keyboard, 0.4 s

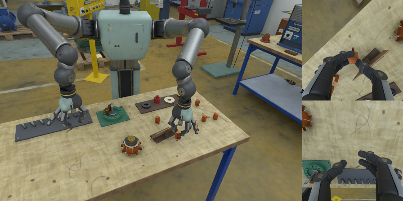R -316 613 683, -1 100 0, -85 -1 -53, 30, tips 0 -24 145, 23 22 146, 0 23 146, -23 102 130. L 166 655 694, 0 100 -1, -95 0 32, 12, tips 0 15 144, 23 -5 146, 0 -14 146, -23 -80 144. Base. Camera 771, 3 57 82, 100 -5 0

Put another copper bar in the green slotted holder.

R> x1 L> a51 r34 w30 q6 x12 thumb 0 -2 -1 index 0 1 0 middle 0 2 -1 ring 0 3 1
